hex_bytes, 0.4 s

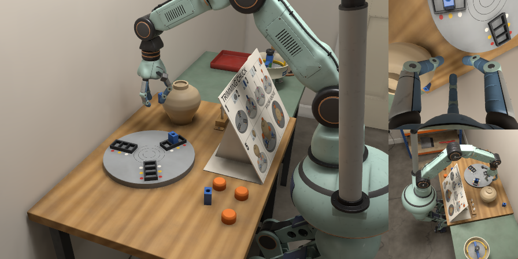R -141 625 1202, -1 100 -2, -100 -1 -2, 42, tips 0 -29 146, 25 14 147, -25 14 146. Base. Camera 766, 0 53 85, 100 0 0

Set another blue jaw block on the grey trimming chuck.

3568F887F80F7ECA2AB3C800800800800800800800800800800800800
